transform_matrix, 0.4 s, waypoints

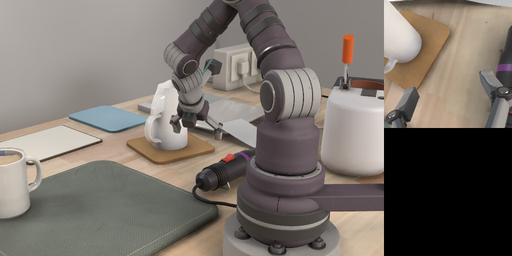R 306 111 992, 66 -13 -74, -28 -96 -8, 72. Camera -676 157 1340, 94 -3 -33, -3 -100 0
matrix: 0.696 -0.278 0.661 0.306 -0.261 -0.957 -0.128 0.111 0.668 -0.084 -0.739 0.992; gripper: 0.072

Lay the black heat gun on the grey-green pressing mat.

matrix: 0.577 -0.707 0.409 0.245 -0.579 -0.707 -0.406 0.068 0.576 -0.002 -0.817 0.996
